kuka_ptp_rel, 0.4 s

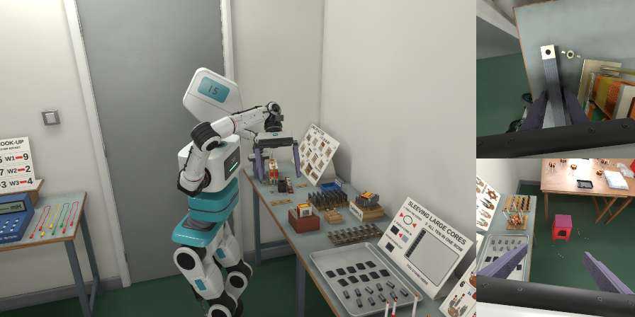R joints 153 24 -117 95 109 -113 114, 429 -257 466, 27 -58 -77, -91 -42 0, 128. L joints 82 134 -109 104 90 -65 93, 74 631 16, 0 0 -100, 84 55 0, 39. Torso joints 355. Base. Camera 728 -1478 1060, -33 86 -38, 94 33 -5

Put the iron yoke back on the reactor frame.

R: PTP_REL {A1 0.01, A2 0.07, A3 -0.01, A4 0.07, A5 -0.01, A6 0.02, A7 0.01}
L: PTP_REL {A1 -0.48, A2 0.42, A3 1.18, A4 0.44, A5 0.39, A6 -0.72, A7 -0.06}
L: GRIP(0.0)
